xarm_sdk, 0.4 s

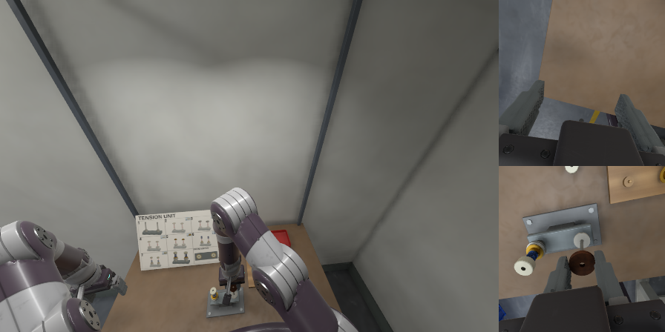R 330 -20 163, 0 1 -100, -13 -99 0, 33. L 380 429 237, 0 0 -100, 0 -100 0, 94. Base. Camera 29 -18 962, 81 -19 -56, -23 -97 0
right.set_servo_cartesian([329.8, -19.6, 162.8, -179.7, 0.2, -7.2])
right.set_gripper_position(298)
left.set_servo_cartesian([380.3, 428.9, 237.3, 179.9, 0.1, 0.0])
left.set_gripper_position(850)
base.move(0.0, 0.0, 0.0)

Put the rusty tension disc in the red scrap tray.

right.set_servo_cartesian([339.5, -30.7, 164.9, -179.5, -0.4, -7.3])
right.set_gripper_position(248)
left.set_servo_cartesian([380.1, 429.3, 237.2, 179.9, 0.1, 0.0])
base.move(-0.1, 0.0, 0.0)
